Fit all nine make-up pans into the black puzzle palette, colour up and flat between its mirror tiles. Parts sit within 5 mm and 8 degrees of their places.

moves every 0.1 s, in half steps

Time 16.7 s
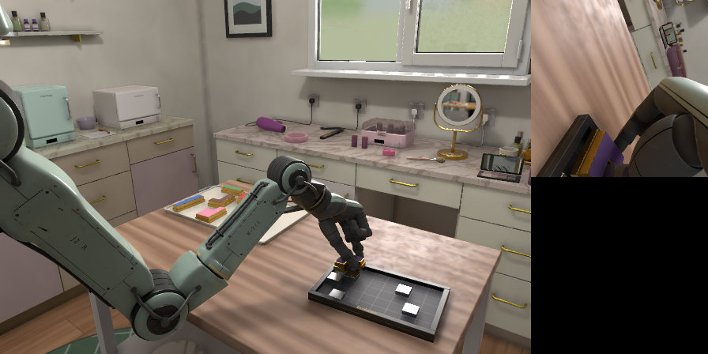C520 R546621447541586470556503583006t519539648i521575650m508554576r486552568e442615402

R495512504
R496508502498500499500
R498506503
R497502508
R496502509
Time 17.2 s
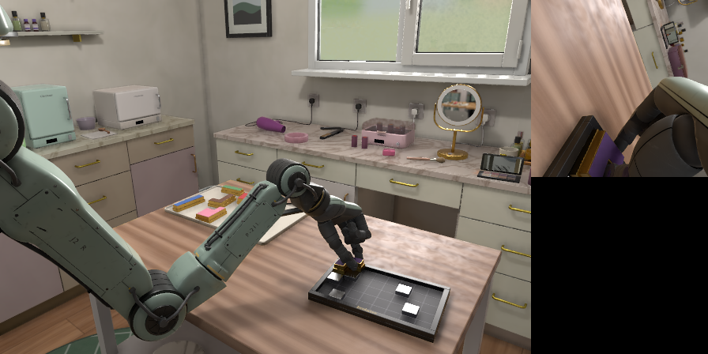C520 R546622447541586469556503583006t519539648i521575650m508554576r487552568e442615402

R497502505503498499500
R497504501506498502500
R498504499508500503500
R498504499508500503500t502511497i502489497
R497502501504500501500t501504499i501496499
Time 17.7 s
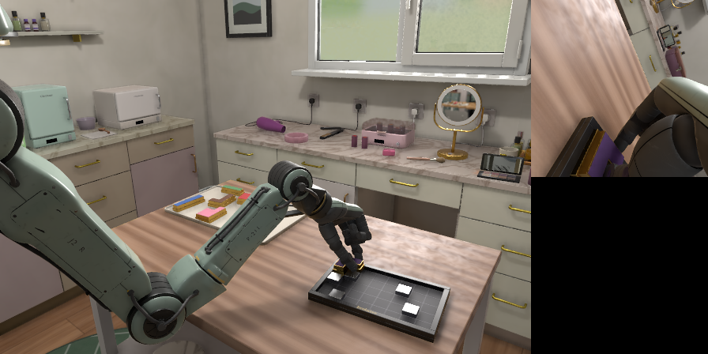C520 R546622447540588475555499583007t520539649i521575650m508554576r486552568e441615401

Rt500499500i500501500
hold
Rt500499500i500501500
Ri500501500
Rt500497500i500503500
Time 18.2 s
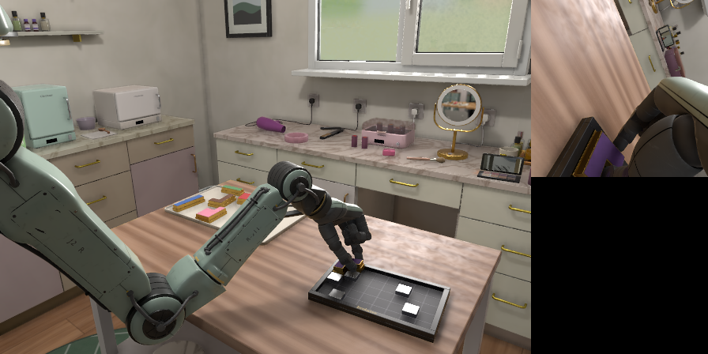C520 R546622447540588475555499583010t520537649i521577650m508554576r486552568e441615401

Rt500496500i499504500
Rt500496500i499504500
R498502503t500498500i499502500
Ri500499500
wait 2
R498498503
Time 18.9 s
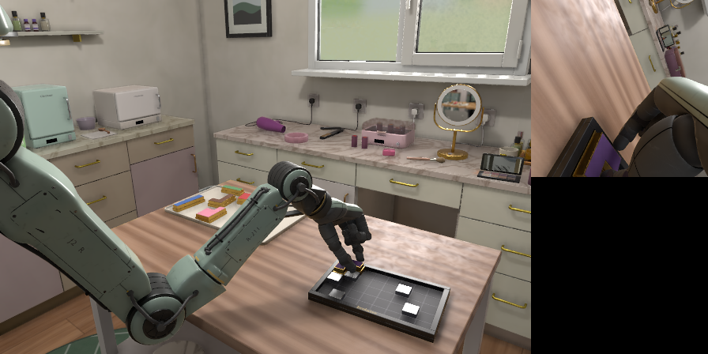C520 R546622447540588474555499583015t519533649i520580650m508554576r486552568e441615401

R498486503e522474496
R497468501m500500502r500498504e522456496
R497456501m500499508r500499506e525446495
R496450502m500500507r500499506e528446497
R498454503m500500504r500499506e528448497
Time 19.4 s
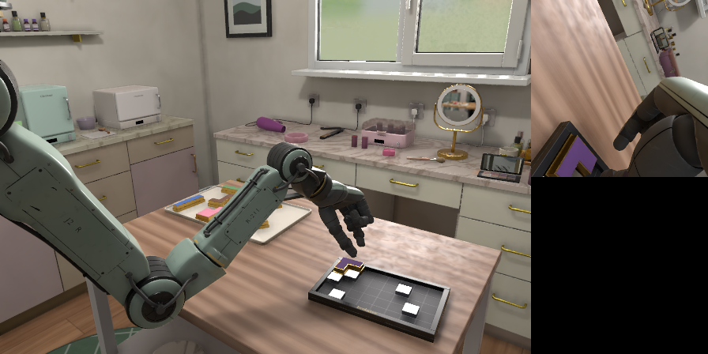C520 R546611447540588475555499583015t519533649i520580650m508553583r487550574e442607401

R498462503m500498505r500498505e525450495
R496466502m500498505r500498505e523450494
R496468502m500500505e522450493
R496478502m500501502e519456493
Rm500501502
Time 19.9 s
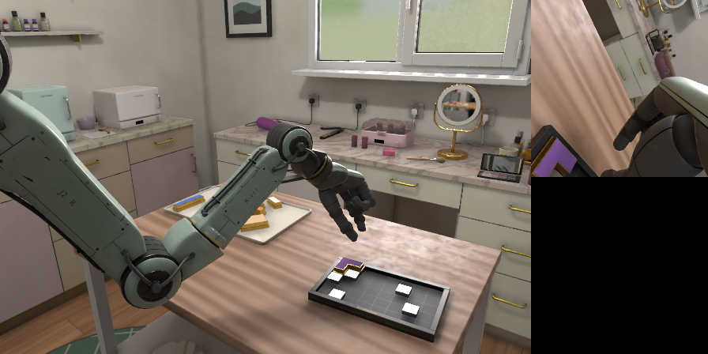C520 R546603447540588474555499583014t519533649i520580650m508552588r487548580e441597401

R498502503
hold
hold
hold
R490502508503504499500t500499500i500501500
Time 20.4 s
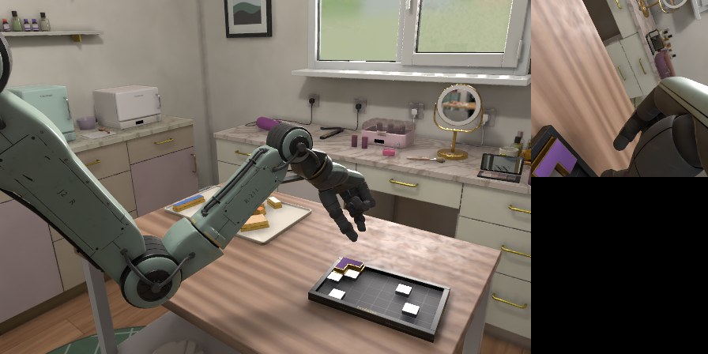C520 R546603447540588475556499583014t519533649i520580650m508552589r487548580e441596401

R480504515507508500500
R467504528512512501500
R451502540517518500500
R439500548520522499500
R431498552523526499500
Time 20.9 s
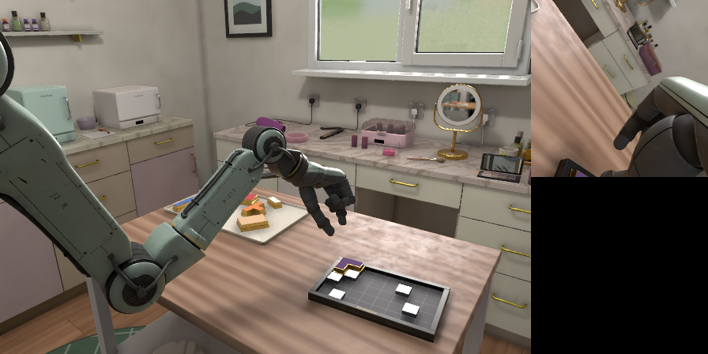C520 R536603455537591481567488574016t519532649i520581650m508552590r487548580e433599401

R429498555523526499500
R427500557523526499500
R425500558524526497500
R424500559522526496500
R420500562522526496500
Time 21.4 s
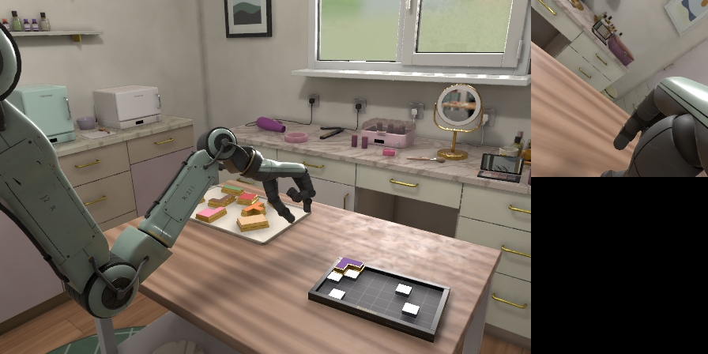C520 R516602470536593493582472550016t519532649i520581650m508552590r487548580e420603402

R417500565522528496500
R416502566521528497500
R416504566520526499500
R416506566517526500500
R416506566516528501500
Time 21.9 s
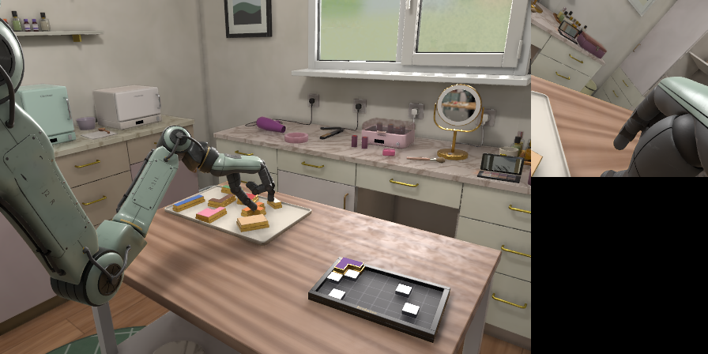C520 R491602490539592503591462518016t519532649i520581650m508552590r487548580e412603408

R418506568518528502500
R418508568518526505500
R419508566517526507500
R419508566519526508500
R419512566518526510500
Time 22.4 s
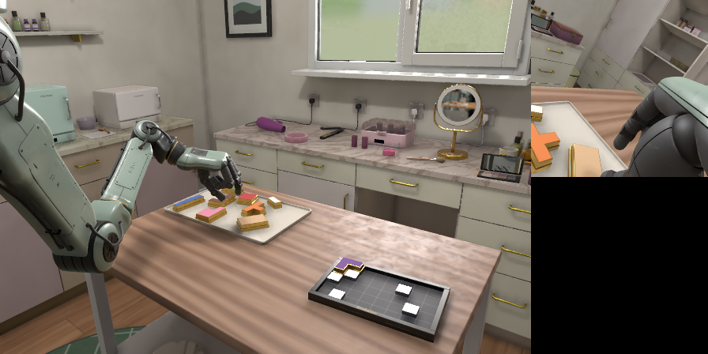C520 R471603506537593509593464490016t519532649i520581650m508552590r487548580e405597423

R420514564519526511500
R423514564521526512500
R425514560521528512500
R426514559521526512500
R427516557522526510500
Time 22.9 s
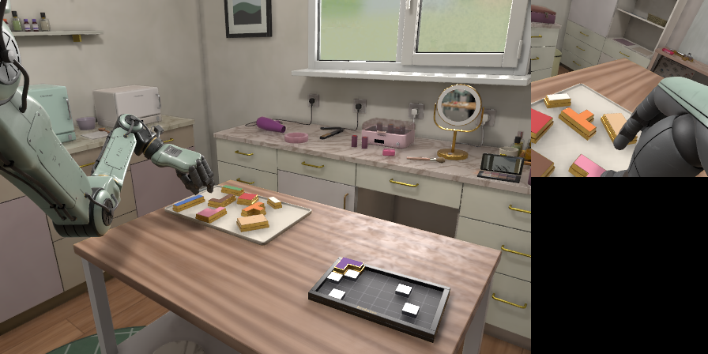C520 R449606522531593519589478461016t519532649i520581650m508552590r487548580e398587440

R429518555522526510500
R434520554523524508500
R440520549522522507500
R446520543519520508500
R456520536515518506500
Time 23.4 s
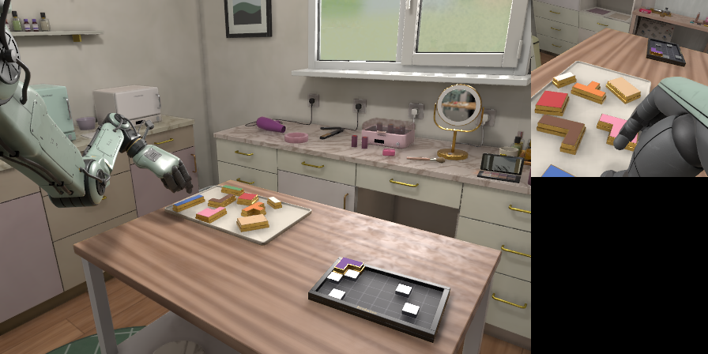C520 R431611536531590531577495437016t519532649i520581650m508552590r487548580e391575452

R465520530512514503500
R475518522508508503500
R487514515
R494510508502500501500
hold
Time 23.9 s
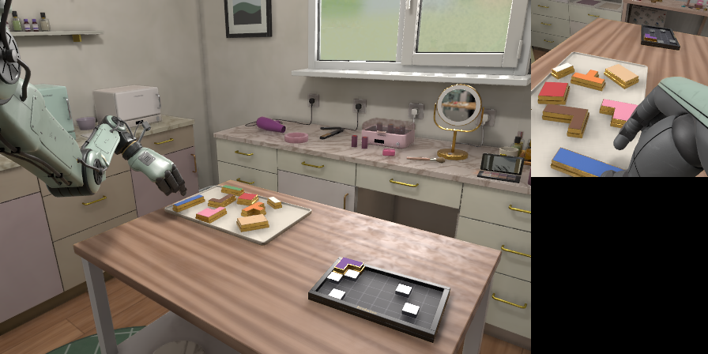C520 R427613540532588534574499433016t519532649i520581650m508552590r487548580e389571455

hold
hold
R498506506
R500508507
hold
R498506506
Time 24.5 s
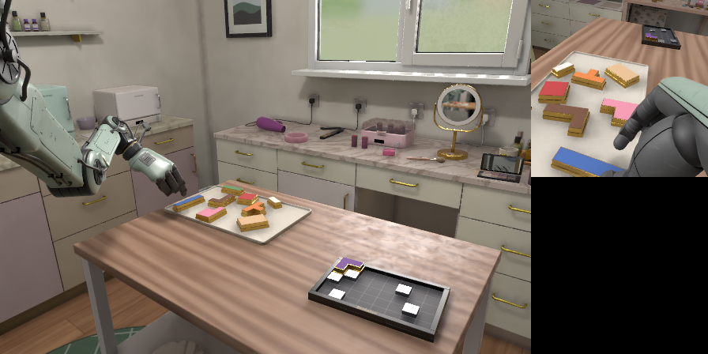C520 R427614540531589534574500433016t519532649i520581650m508552590r487548580e389571455

hold
hold
R504508512500502500500
R511512519
R520520528500502500500
R525530534
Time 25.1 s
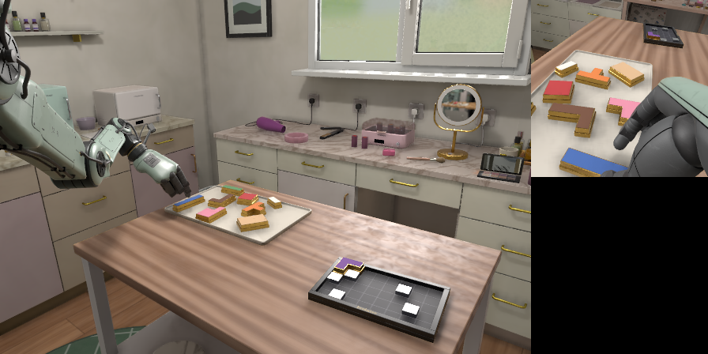C520 R430616543532588534573500432016t519532649i520581650m508552590r487548580e390567458

R519540530502502501500
R508546520t500501500i500499500
R501540513i500498500
R499526512
R498516511i500499500
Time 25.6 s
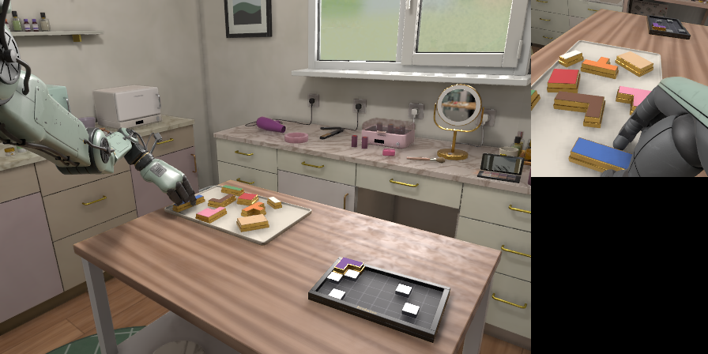C520 R432624546532588534573501431014t519532649i520579650m508552590r487548580e391561463

hold
hold
Rt500502500i500497500
Rt500505500i500494500
Rt500508500
Rt500505500i501494500
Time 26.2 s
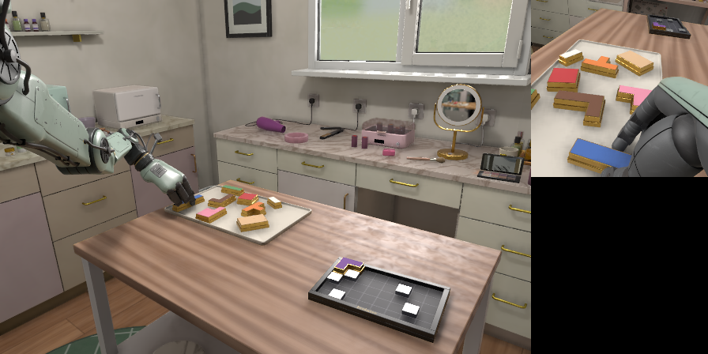C520 R432625546532588535573501431009t519535649i521575651m508552590r487548580e391561463

Rt501502499i501495499
Rt501507498i502489497m500500497r500501497
Rt501514496i502485495m500499496r500500496
Rt501516495i502485495
Rt502517495i503484495m500500496r500500497
